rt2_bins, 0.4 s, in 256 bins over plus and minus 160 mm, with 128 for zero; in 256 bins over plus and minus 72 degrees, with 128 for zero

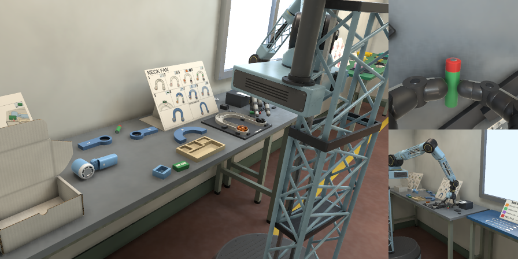R 551 -351 21, -20 10 -97, -87 45 22, 10, tips 0 -19 158, 30 116 164, 0 15 160, -30 111 168. Base. Camera -572 961 626, 72 -57 -40, -59 -80 7

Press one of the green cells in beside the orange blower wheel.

0 109 186 163 124 122 102 255 128 128 127 128 124 131 128 128 128 128 127 129 128 128 128
